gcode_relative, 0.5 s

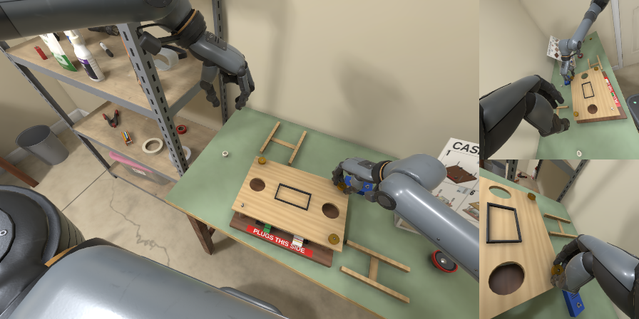R 530 -160 928, -2 -1 -100, 76 65 -2, 16, tips 15 29 123, 25 63 124, 6 61 123, -13 42 57. L 469 177 1198, -1 0 -100, -34 94 0, 32, tips 17 -22 123, 26 -71 125, 6 -71 125, -13 -40 66. Base. Camera 119 23 1493, 57 20 -80, 34 -94 0

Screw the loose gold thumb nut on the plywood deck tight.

T1 G91 G1 X-0.3 Y-0.2 Z0.7 A-0.3 B-0.9 C-57.9 S1.7
T2 G91 G1 X0.0 Y0.0 Z0.0 A0.0 B0.0 C0.0 S32.2
